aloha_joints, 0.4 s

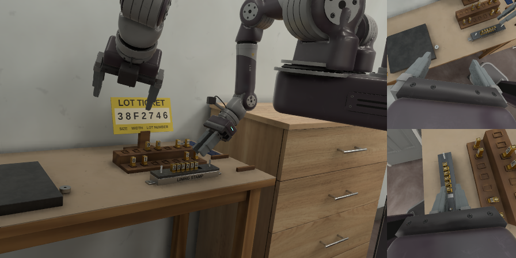R joints 10 57 36 93 110 48 -8, 421 -93 863, 30 65 -70, 91 -41 1, 22. L joints 44 15 36 113 81 43 7, 393 298 1056, 53 -43 -73, -76 -63 -19, 94. Torso joints 822. Base. Camera -81 825 1147, 49 -85 -21, -85 -52 10
[0.761, 0.260, 0.635, 1.968, 1.405, 0.754, 0.130, 1.00, 0.170, 0.988, 0.623, 1.629, 1.921, 0.831, -0.138, 0.23, 0.822, 0.000, 0.000, 0.000]

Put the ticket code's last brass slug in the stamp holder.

[0.762, 0.260, 0.635, 1.968, 1.405, 0.755, 0.131, 1.00, 0.375, 1.089, 0.457, 1.517, 1.539, 0.794, 0.108, 0.23, 0.822, 0.000, 0.000, 0.000]
